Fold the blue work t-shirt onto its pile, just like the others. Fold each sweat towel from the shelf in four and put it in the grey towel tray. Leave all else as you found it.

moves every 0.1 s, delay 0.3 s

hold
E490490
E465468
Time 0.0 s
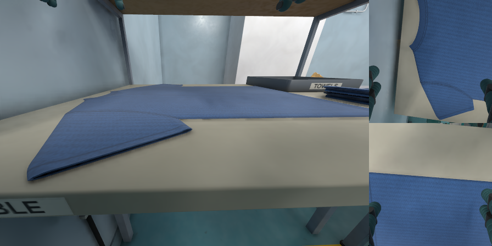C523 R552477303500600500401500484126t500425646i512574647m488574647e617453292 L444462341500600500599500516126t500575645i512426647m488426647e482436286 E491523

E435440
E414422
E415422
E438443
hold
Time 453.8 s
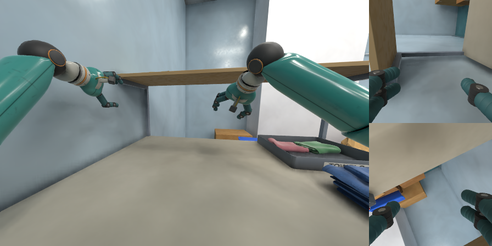C508 R538507376496553585415454525080t500451646i512548647m488548647e587520288 L428489382513523596495597478079t500549645i512453647m488452647e419528272 E494509

R475493495502511513500 L498492499
R475493495503511514500 L498491499
R474493495503511514500 L498491500501500499500
R474492496503510514500 L498491500
R472492496504508515500 L498491499
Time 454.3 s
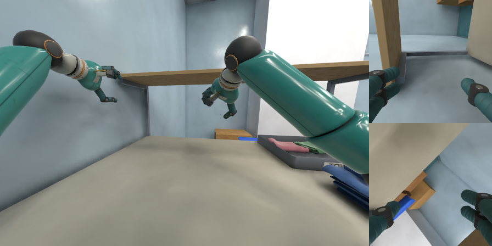C508 R524503373501548588439431538080t500451646i512548647m488548647e572524290 L427484381514522597496598479079t500549645i512453647m488452647e418526274 E494509

R470491495505506516500 L498491499501500500500
R467489494506504516500 L498491499
R466486494506504516500 L498491499
R464484494506504516500 L498491500
R462482495506504516500 L498491500501500500500
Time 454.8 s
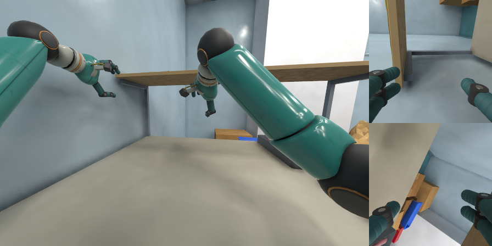C508 R509498371499542591464415539080t500451646i512548647m488548647e555526290 L426480381514520597496598480079t500549645i512453647m488452647e417524275 E494509

R462481497506504516500 L497491500
R462479499507503516500 L497491499501500500500
R464478501507502514500 L498492499
R466477503506502511500 L498492500
R470476505506500506500 L498492500501500500500
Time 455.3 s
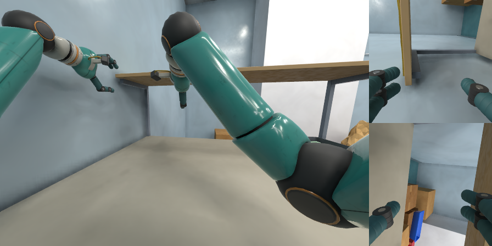C508 R489487369495531595495405531080t500451646i512548647m488548647e538524288 L425475381514519597496598481079t500549645i512453647m488452647e416521277 E494509

R473475506506499501500 L498493500
R477476505505498499500e489480509 L498493500
R481479503504498500500 L498494500
R486483503503499500500 L499496499
R488486503502499500500 L499496499
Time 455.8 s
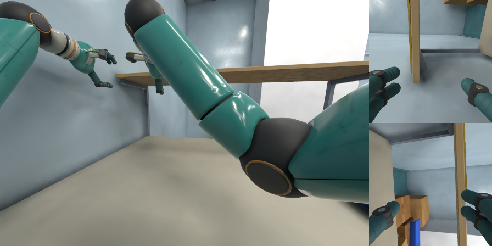C508 R472473371492519598504402520080t500451646i512548647m488548647e527514291 L424470381514518597496598482079t500549645i512453647m488452647e415519278 E494509

R493492501
R498497500
hold
hold
hold
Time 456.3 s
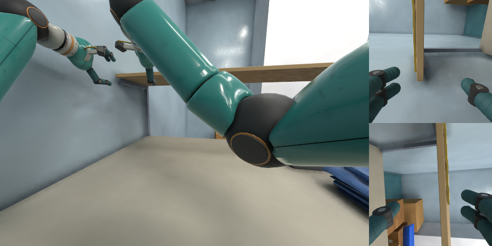C508 R468468372491517598504402517080t500451646i512548647m488548647e523509292 L423469381514518597496598482079t500549645i512453647m488452647e415518279 E494509

R500500505 L500500505
R501500511 L500500511
R502500517 L501500518501500499500
R503500521501500500500 L501501522
R503499523 L501501524
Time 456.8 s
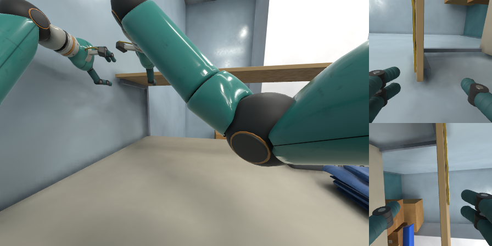C508 R468468375491517598504402517080t500451646i512548647m488548647e524509293 L423469384514518597496598483079t500549645i512453647m488452647e415517280 E494509

R504500524 L501501524
R504500524 L502501524
R505500523 L503501524
R505500523 L504501524
R505500524 L505501524
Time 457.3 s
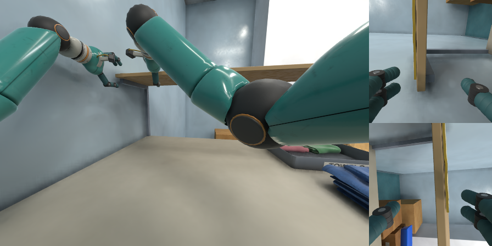C508 R470468388491516598503401517080t500451646i512548647m488548647e525503296 L424470397514517598497599483079t500549645i512453647m488452647e418510284 E494509

R505501525 L505501524
R505502524 L504502524
R505504522 L504503523
R505505519 L504504521
R504506514 L503506515
